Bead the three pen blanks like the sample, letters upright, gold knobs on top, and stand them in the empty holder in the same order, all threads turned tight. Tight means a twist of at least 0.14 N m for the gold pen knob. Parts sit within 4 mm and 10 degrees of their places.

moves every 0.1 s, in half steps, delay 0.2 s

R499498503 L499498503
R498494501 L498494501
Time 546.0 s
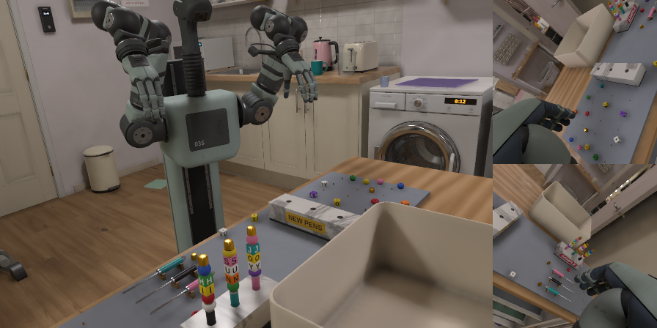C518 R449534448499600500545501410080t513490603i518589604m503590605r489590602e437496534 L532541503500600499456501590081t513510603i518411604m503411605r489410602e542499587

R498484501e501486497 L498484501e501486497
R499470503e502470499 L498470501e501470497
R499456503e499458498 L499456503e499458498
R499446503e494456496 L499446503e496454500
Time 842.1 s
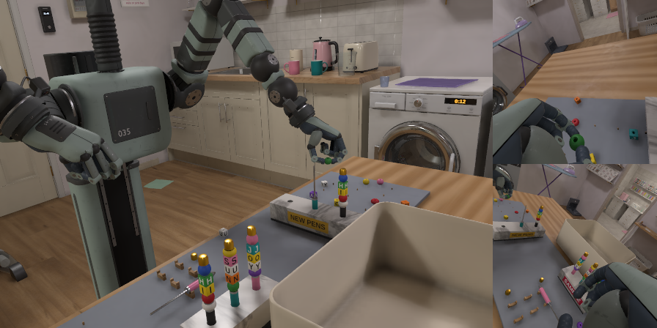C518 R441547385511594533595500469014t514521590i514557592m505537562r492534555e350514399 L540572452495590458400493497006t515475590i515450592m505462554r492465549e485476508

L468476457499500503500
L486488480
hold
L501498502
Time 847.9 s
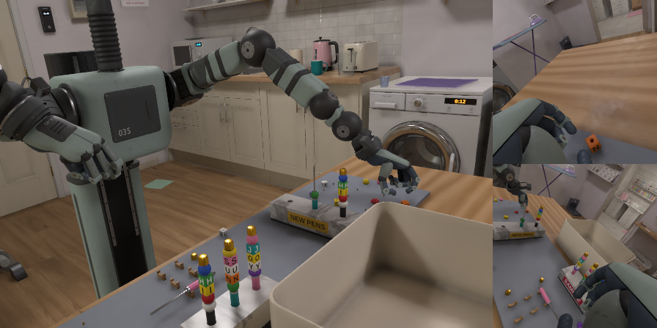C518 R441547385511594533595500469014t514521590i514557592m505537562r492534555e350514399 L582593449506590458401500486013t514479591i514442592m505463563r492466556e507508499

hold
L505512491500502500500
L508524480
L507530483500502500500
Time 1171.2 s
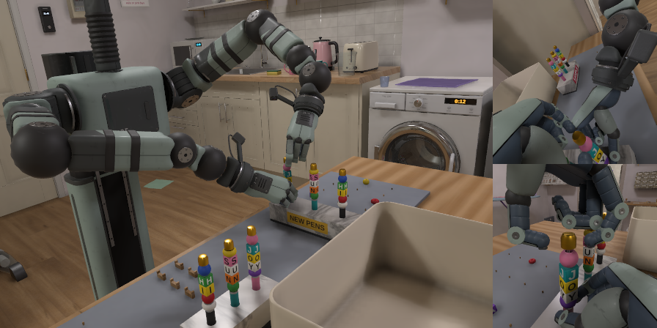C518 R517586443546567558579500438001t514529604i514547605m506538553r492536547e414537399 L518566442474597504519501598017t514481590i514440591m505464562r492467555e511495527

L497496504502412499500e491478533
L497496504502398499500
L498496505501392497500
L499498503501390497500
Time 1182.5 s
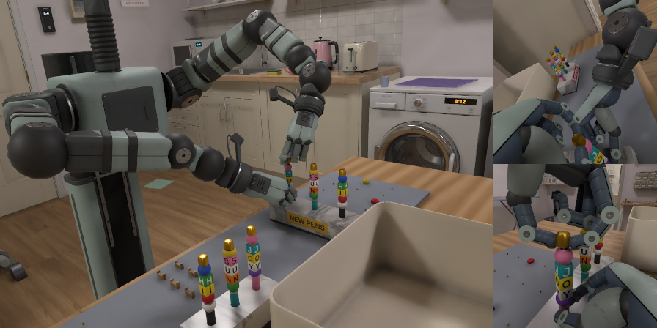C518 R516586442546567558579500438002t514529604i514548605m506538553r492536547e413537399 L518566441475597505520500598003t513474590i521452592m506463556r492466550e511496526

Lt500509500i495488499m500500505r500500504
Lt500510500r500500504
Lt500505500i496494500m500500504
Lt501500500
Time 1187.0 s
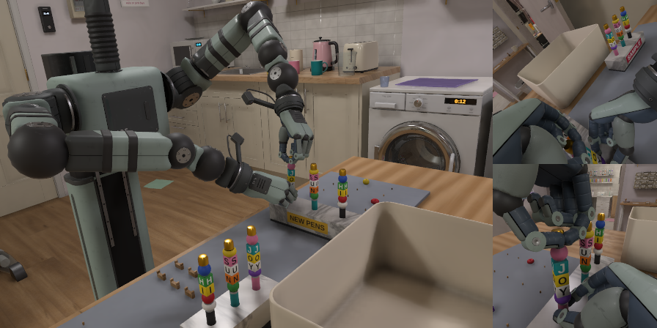C518 R517586442546567558579500438001t516529605i514549605m506538553r492536547e413537399 L518566441476597490462500592000t515468588i517458589m505463557r491466552e509490533

Rt499508497 L501500497500556500500t499495498i500501499m501500500r501500500
L502500499500532500500t499500499i500497500m500500502r500500502
L502500499t498502500i499495501m500501503r500501504
Lt498503500i499495501
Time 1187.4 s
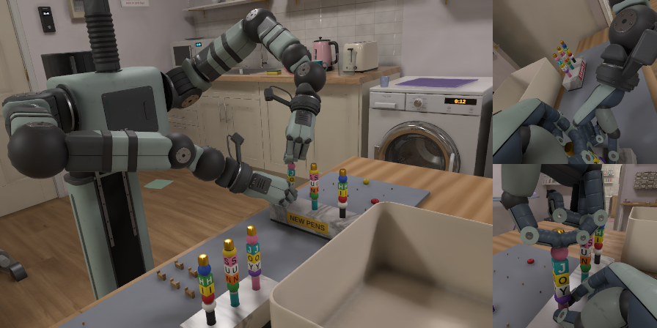C518 R517586442546567558579500438001t516529604i514549605m506538553r492536547e413537399 L517566441475597503515500599000t517467589i516459590m505463555r491466549e511495527

Lt498502500m500500502
Lt498502500i500497500
Lt498504500i500496500
Lt497508501i499493500m500500502r500500501
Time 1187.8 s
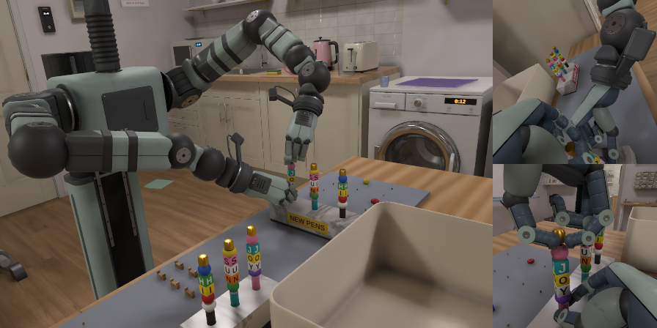C518 R517586442546567558579500438001t515529604i514549605m506538553r492536547e413537399 L517566441475597504520501598000t517470590i516454590m505464558r492467553e511496526

Lt496513500i499490501
Lt495513501i498490501m500500503r500500502
Lt498508500
Lt500501500
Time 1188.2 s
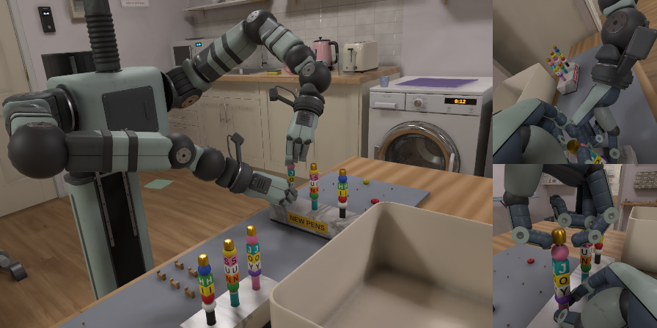C518 R517586442546567558579500438001t515529604i514549605m506538553r492536547e413537399 L518566441475597504519501598010t515478590i515447591m505464560r492467554e511496526

Lt502496500
L496496502
L496496502500496500500t501497500
L499496503500478500500
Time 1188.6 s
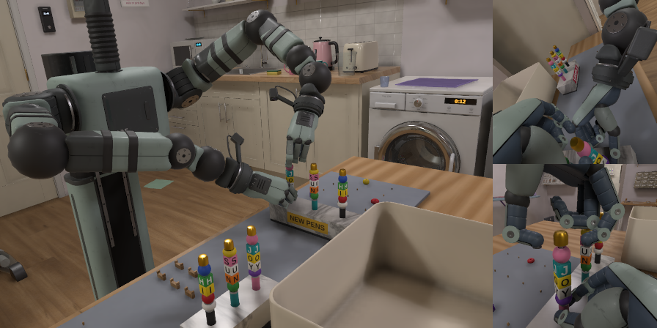C518 R517586442546567559579500438001t514529604i514549605m506538553r492536547e413537399 L518566441475597505519500598020t513484591i514440591m505464562r492467555e511496526

L499496503500454500500
L499494503500424500500e495482536
L499494503502402499500
L498498505502392499500
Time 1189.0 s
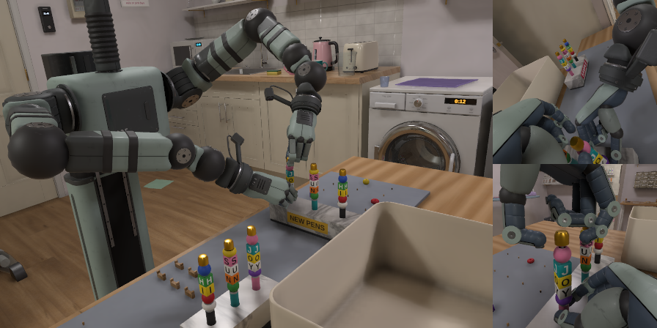C518 R517586442546567559579500438001t514529604i514549605m506538553r492536547e413537399 L518566441474597501503500600017t514481591i514440591m505464562r492467555e511494529

L497498504501390497500
L497500504501390497500
L497498504501392497500e440468407
L497500504501390497500
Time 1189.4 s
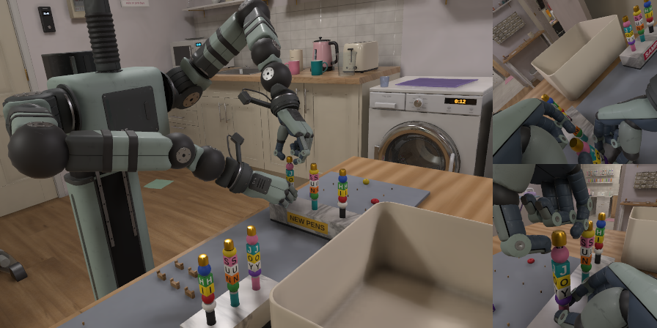C518 R517586442546567558579500438001t514529604i514549605m506538553r492536547e413537399 L518565442480597483433499574017t514481590i514440591m505464562r492467555e506486531

L496502502499394498500t500499500i500501500
L494502501499410498500
L495504503502434499500t500498499i501503499r500499499
L496504502502464499500t500499500i500501500r500499500
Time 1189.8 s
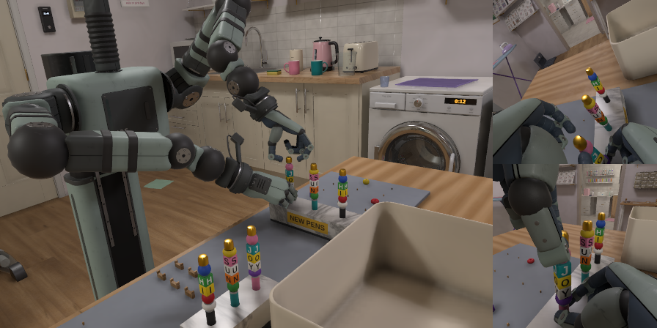C518 R517586442546567559579500438001t514529604i514549605m506538553r492536547e413537399 L519565442499596474400500505017t514481591i514440591m505464562r492467555e492481510

L499502503500488500500
Lt500496499i500504499m500500499r500500499
Lt500499500i500501500m500500501r500500501
Lt500499500i500502500m500499500r500501500
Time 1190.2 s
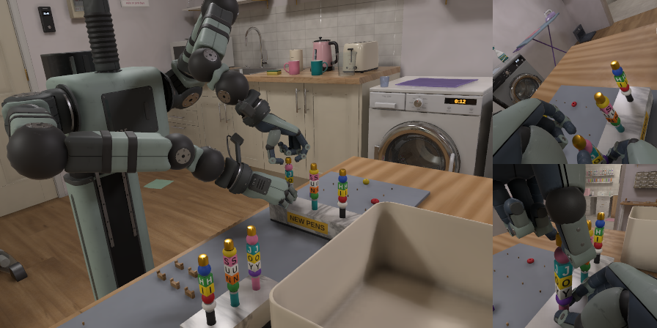C518 R516586442546567559579500438001t514529604i514549605m506538553r492536547e413537399 L518566442507597475403500474014t514480590i514442591m505464562r491466555e486484500

Li500500501m500500501r500500501
Lt500497501i500504501
Lt500496500
L501498502i501505500
Rt502508498 Lt501497500i501505500
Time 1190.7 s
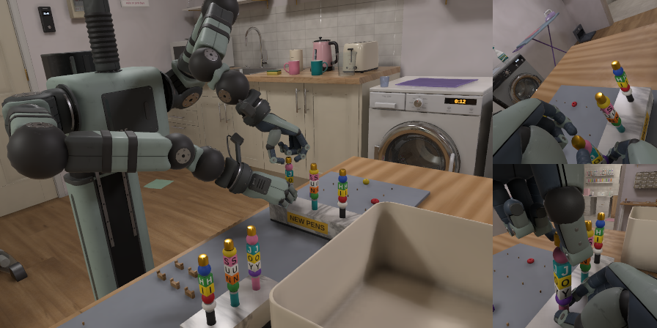C518 R516586442546567559579500438001t514529604i514549605m506538553r492536547e413537399 L519566442507596475403500474011t514478590i514445592m505464562r492466555e486484500

Li501505500
Lt500498500i500505500
Lt500502499i500501499
Lt500498498i500503498m500500499r500500499
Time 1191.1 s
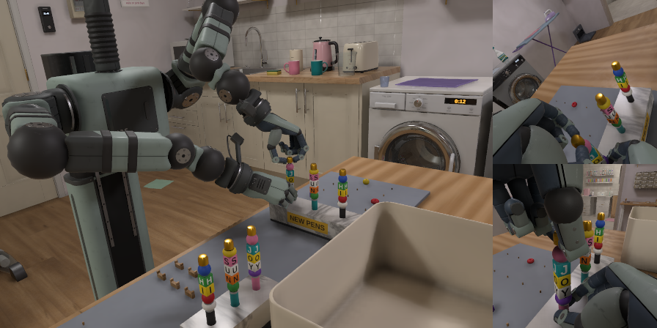C518 R517586442546567558579500438002t515529604i514549605m506538553r492536547e413537399 L519566442507597475403500474004t515474591i515450592m505464563r492466556e486484500

Lt501493497i501506496m500500497r500500497
Lt501490496i502508495
Lm500500497
L498498501500504500500t501491496i501509496m500500497r500500498
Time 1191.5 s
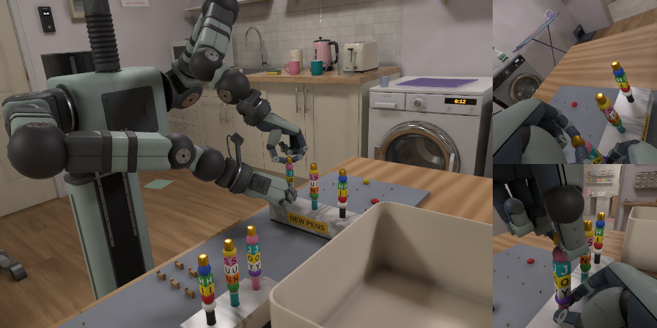C518 R517586442546567559579500438002t515529604i514549605m506538553r492536547e413537399 L519566442507597475403500474003t514474590i515452591m505464562r491466555e486484500

L498498501500522500500i501509496r500500498
L499498503500542500500m500500497r500500498
L502498504500564500500r500500498
L501498502499580503500
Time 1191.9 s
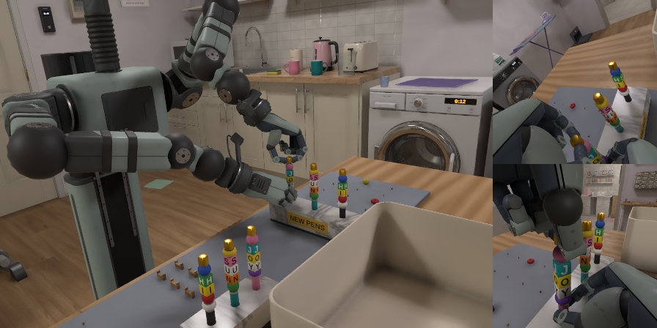C518 R516586442546567559579500438002t515529604i514549605m506538553r492536547e413537399 L519566441505597475402500481001t514472590i515453591m506464558r492466552e487483502

L500498500499588503500m500500498r500499498
L500498500498590501500e568524591
L499498498498590501500
L499498498498590501500m500499498r500499498
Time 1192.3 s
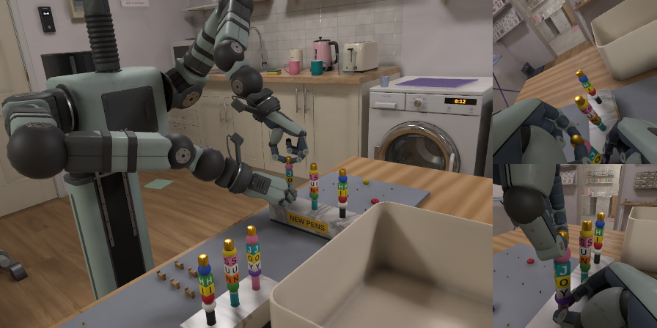C518 R516586442546567558579500438002t516529605i514548605m506538553r492536547e413537399 L518566441491597476406499535001t514472590i516453591m506464556r492466550e497482518

Rt500509497 L497498499500590500500
L496498497500590500500
L496498497498590501500
L496498497498588501500
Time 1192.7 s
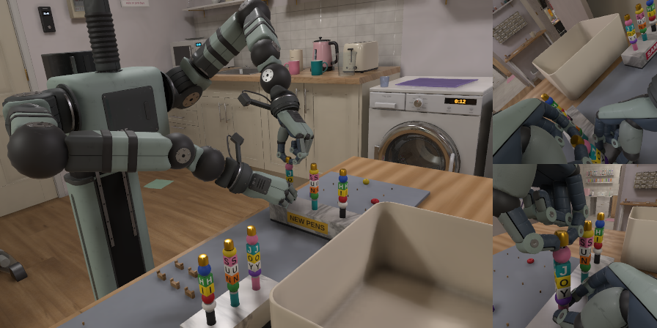C518 R517586442546567558579500438002t516528605i514548605m506538553r492536547e413537399 L518566441478597486446500584002t514472590i516453591m506463553r491464548e508489532

L496498500498574501500
L496500500500556500500t501493497i501507496
L496498502500532500500t500498499i500502499
L496498502500512500500t500501500i500499500
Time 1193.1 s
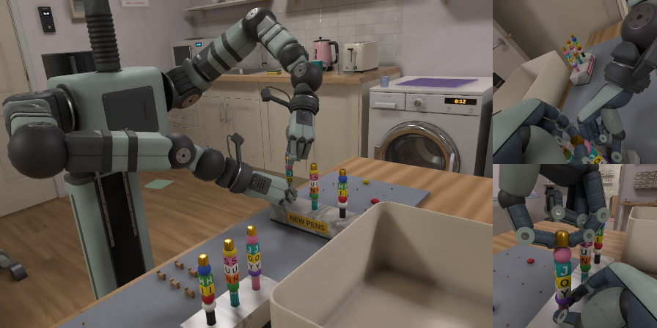C518 R517586442546567558579500438002t515528604i514548605m506538553r492536547e413537399 L518566441474597501505500600002t514472590i516453591m506463553r491464547e511494529

hold
Lt500501500i500499500
hold
Lt500503500i500497500
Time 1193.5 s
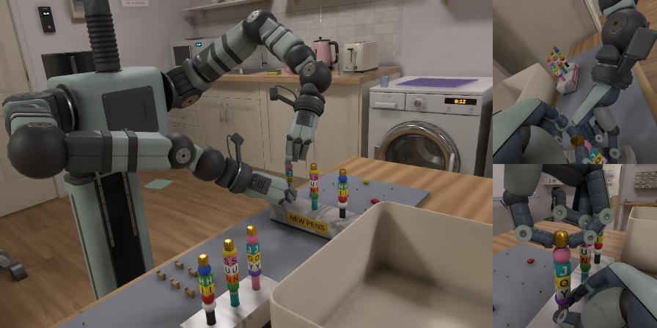C518 R517586442546567558579500438002t515528604i514548605m506538553r492536547e413537399 L518566441475597505520500598004t514474590i515452592m506463553r491464547e511496526

Lt499507500i499491499m500501503r500501502
Lt499511501i499489500m500500505r500501504
Lt500507501m500500506r500501504
Lt500501500i499496500m500500505r500501505
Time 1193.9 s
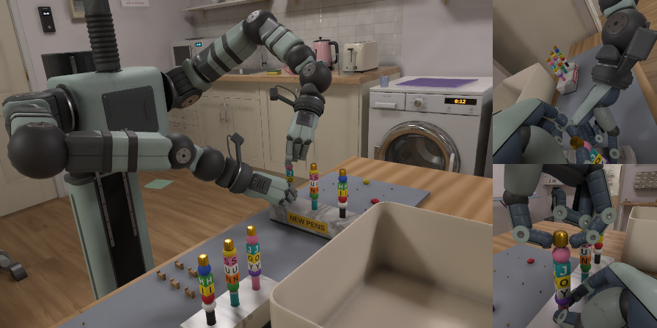C518 R517586442546567559579500438002t515528604i514548605m506538553r492536547e413537399 L518566441474597505520500598009t514477590i515448592m506463553r492464547e511496526

Lm500500505r500501504
Lr500501504
hold
L498496501500496500500t500499500
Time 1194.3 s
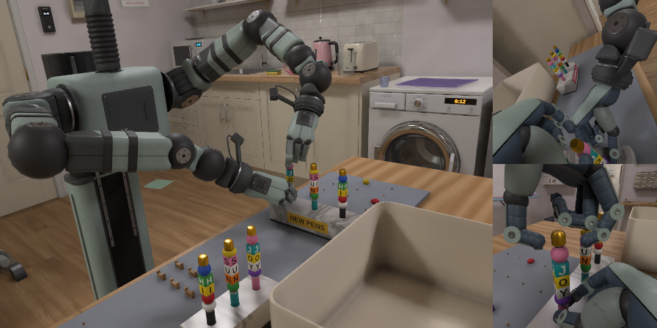C518 R517586442546567558579500438002t515528604i514548605m506538553r492536547e413537399 L518566441474597505519500598018t514482591i514440591m506463560r492466553e511496526

L498496501500476500500
L499494503500452500500
L498494505501424497500e496482538
L498496505501404497500
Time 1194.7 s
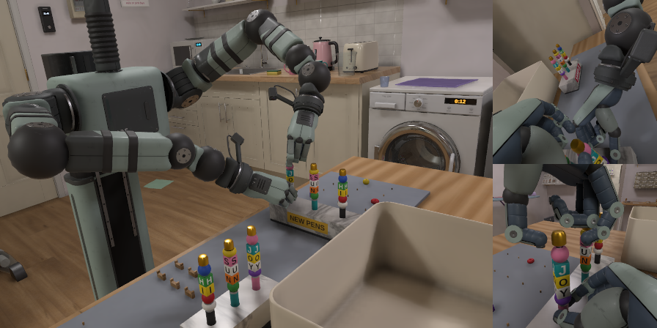C518 R517586442546567559579500438002t515528604i514548605m506538553r492536547e413537399 L518566441474596503512500599017t514481591i514440591m506463562r492467555e511495527

L498498505502394499500
L499498503500390500500
L498498501501390497500
L497498504501390497500
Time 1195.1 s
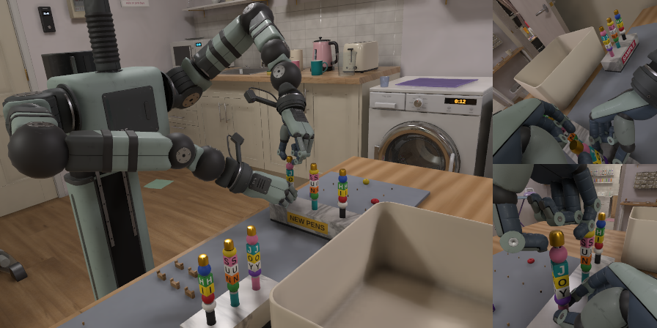C518 R517586442546567558579500438002t515528604i514548605m506538553r492536547e413537399 L518566442477596488450499587017t514481591i514440591m506463562r492467555e509489533

L497500504501390497500
L496500502501394497500t500499500i500501500
L494502501501410497500
L494506501500434500500t500496499i500504499m500500499r500500499
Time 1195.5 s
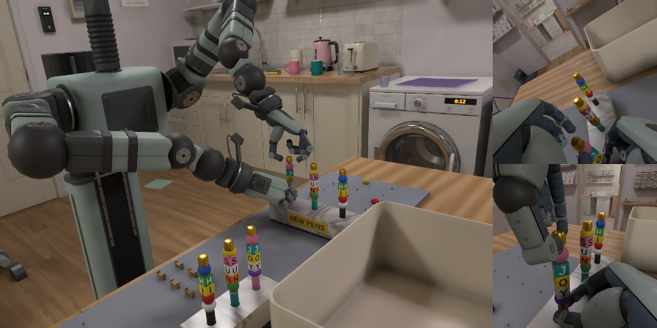C518 R517586442546567559579500438002t515528604i514548605m506538553r492536547e413537399 L519565442493597475403499524017t514481591i514440591m506463562r492467555e496481516

L496504502500464500500t500498500i500502500m500501500r500499500
L497502504500486500500t500497499i500503499
Lt500501500i500500501m500500501r500500501
Lt500500499i500501500
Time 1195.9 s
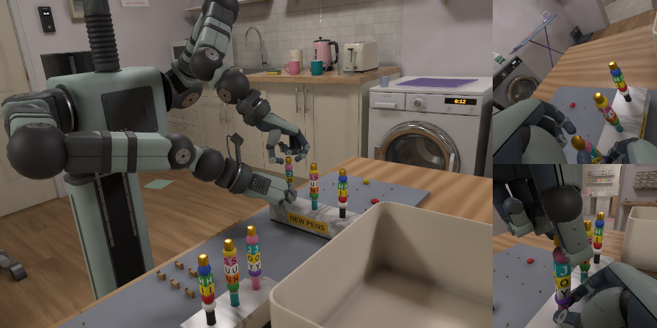C518 R516586442546567559579500438002t515528604i514548605m506538553r492536547e413537399 L518566442506596474403500475013t514479590i514443591m506463562r492466555e486483501

Lt501496499i501505499m500500498r500500499
Lt500499500i500501500m499500500r500500499
Lt500500501i500499501r501500500
L502498504m500500501r500500501
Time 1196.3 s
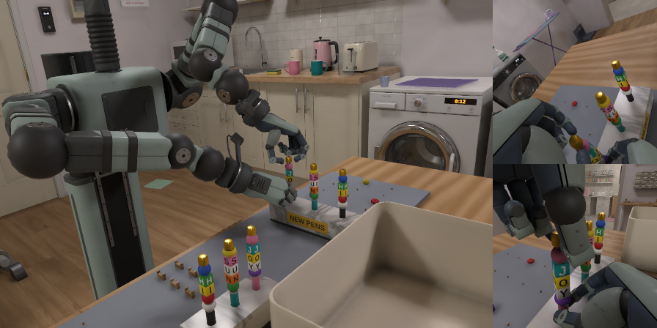C518 R516586442546567559579500438002t515528604i514548605m506538553r492536547e413537399 L518566442507596475403500474011t514478590i514444591m506463562r492466556e486484500

L503498505t500500501i500501501
Lt500496500i500505500
Rt499509497 Lt500495500
Li501506500
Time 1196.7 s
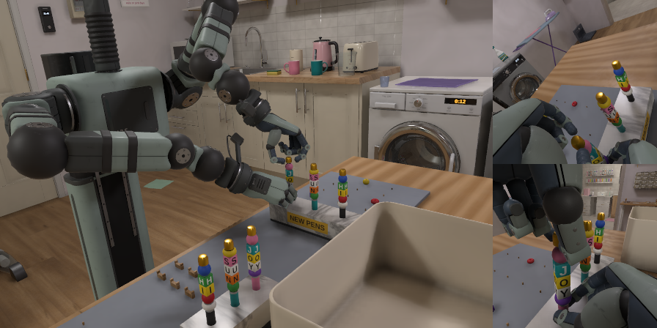C518 R516586442546567559579500438002t515528604i514548605m506538553r492536547e413537399 L519566442507596475403500474011t514477590i515444592m505464562r492466556e486484501

Li501505500
Li501505500
Rt500506498i500494498 Lt500501499i500502499
Rt500503499i500497499m500500501r500499501 Lt501497498i501504497m500500498r500500498
